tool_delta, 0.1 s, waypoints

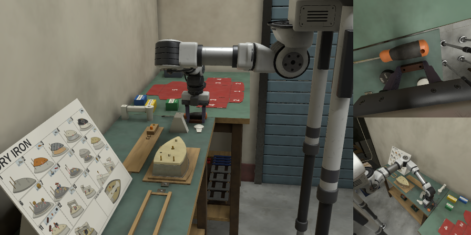R 64 584 1501, 0 100 1, 98 0 -19, 55. Base. Camera 1399, -1 36 93, 100 3 0

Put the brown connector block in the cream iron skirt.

R494500466499499499491 B500500500
